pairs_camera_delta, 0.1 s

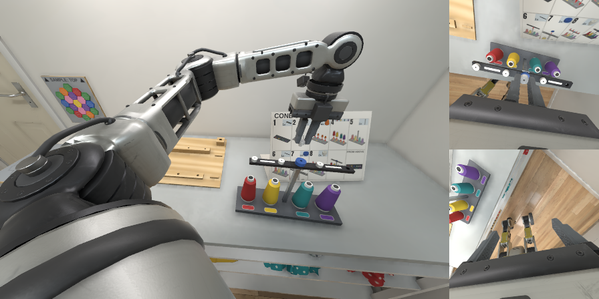R 352 115 109, 0 79 62, 65 47 -60, 110. L 222 -30 424, -1 79 62, 99 8 -10, 16. Base. Head 49 38. Camera 522, 0 -79 -62

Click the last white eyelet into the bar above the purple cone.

R: position x=+0 y=+0 z=+0 rotation rx=+0.0 ry=+0.0 rz=+0.1 | L: position x=+49 y=-6 z=-23 rotation rx=+0.2 ry=+0.2 rz=-0.2 grip=-16 | base forward=+0 left=+0 turn_left=+0.0
